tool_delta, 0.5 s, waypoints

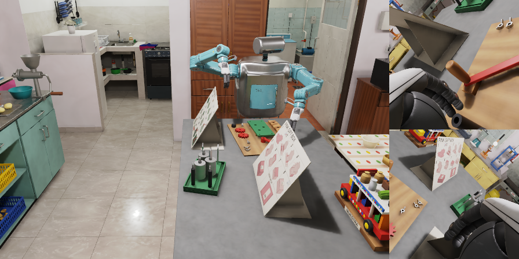R 191 537 1876, 0 100 0, 1 0 -100, 27, tips 15 26 124, 24 68 126, 7 68 125. L 578 763 1681, 0 100 0, 39 0 92, 30, tips 15 -24 125, 24 -69 125, 7 -69 125. Base. Camera 854, 0 41 91, 100 1 0

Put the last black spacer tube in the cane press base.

R500500500500500499501t500501500i500500500m500500500 L500500500500500498483t500490500i500508500m500508501 B500500500
